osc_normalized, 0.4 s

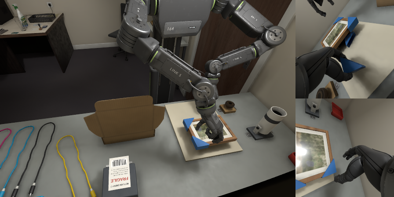R 599 -37 150, -2 -18 -98, 75 65 -14, 61, tips 13 2 105, 20 76 106, 5 76 106, -8 34 56, -18 33 50. L 365 100 69, -13 4 -99, -97 21 14, 34, tips 12 -15 104, 20 -61 105, 5 -62 105, -8 -34 48, -18 -33 43. Base. Camera 879 -330 650, -72 14 -68, 19 98 0

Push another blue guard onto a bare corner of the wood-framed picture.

[-0.180, 0.208, -0.034, 0.445, 0.032, -0.555, -0.52, 0.000, 0.000, 0.000, 0.000, 0.000, 0.000, 0.000, 0.000, 0.000, 0.000, 0.000, 0.000, 0.000, 0.000, 0.000, 0.313, 0.062, 0.214, 0.092, -0.051, -0.366, 0.53, 0.000, 0.000, 0.000, 0.000, 0.000, 0.000, 0.000, 0.000, 0.000, 0.000, 0.000, 0.000, -0.002, -0.006, 0.001, 0.000, 0.000, 0.000]
